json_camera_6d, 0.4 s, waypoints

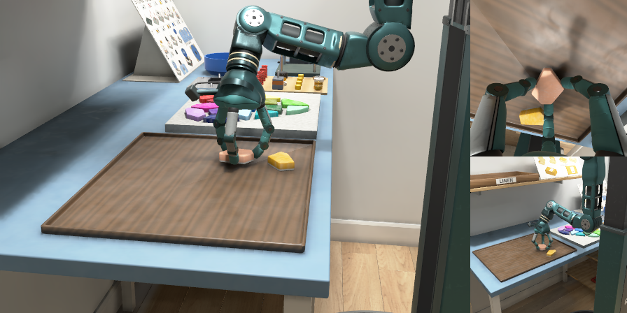R 8 -10 1166, -1 95 32, 30 -30 90, 48, tips 0 -32 152, 28 16 152, -28 16 153. Base. Camera 395, 0 -95 -32
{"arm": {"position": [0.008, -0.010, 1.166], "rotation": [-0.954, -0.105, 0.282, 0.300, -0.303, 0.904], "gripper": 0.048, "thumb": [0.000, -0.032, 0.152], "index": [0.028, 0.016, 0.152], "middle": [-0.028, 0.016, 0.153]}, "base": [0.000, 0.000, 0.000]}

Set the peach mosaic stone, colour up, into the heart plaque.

{"arm": {"position": [0.012, -0.053, 1.178], "rotation": [-0.987, -0.068, 0.146, 0.161, -0.319, 0.934], "gripper": 0.033, "thumb": [0.000, -0.026, 0.151], "index": [0.022, 0.013, 0.150], "middle": [-0.020, 0.012, 0.150]}, "base": [0.001, 0.000, 0.000]}
